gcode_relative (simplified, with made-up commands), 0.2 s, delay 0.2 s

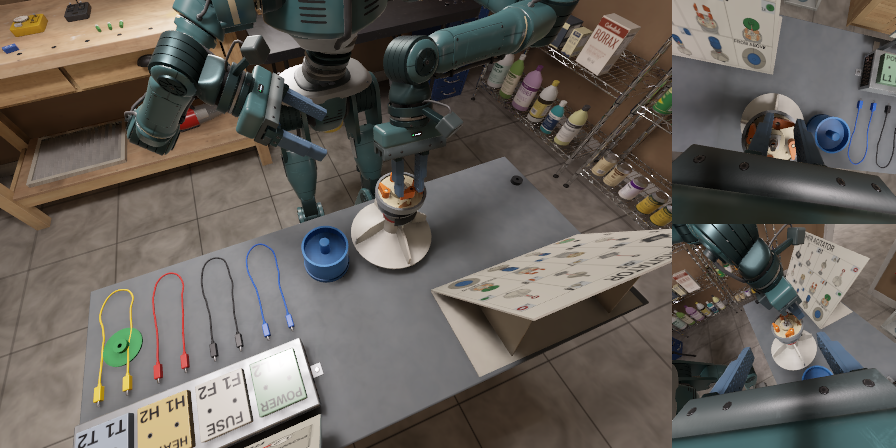R 408 -152 352, 27 78 -56, 94 -33 0, 88. L 495 -12 247, 37 -3 -93, -5 -100 1, 29. Base. Camera 792 -253 676, -53 17 -83, 35 94 -3

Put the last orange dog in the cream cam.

T2 G91 G1 X-0.2 Y0.6 Z-6.3 A0.0 B0.0 C-0.5 S25.9
